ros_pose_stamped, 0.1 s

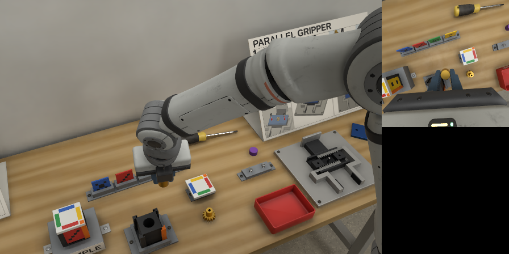R 393 355 936, 26 -1 -97, -2 -100 1, 23. Camera -118 400 1584, 70 -15 -69, -21 -98 0
pose: {position: {x: 0.3930, y: 0.3553, z: 0.9364}, orientation: {x: 0.991, y: -0.009, z: 0.131, w: 0.005}}
gripper: {position: 0.0228}

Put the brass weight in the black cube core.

pose: {position: {x: 0.3466, y: 0.3887, z: 0.9234}, orientation: {x: 0.990, y: 0.062, z: 0.129, w: -0.005}}
gripper: {position: 0.0106}
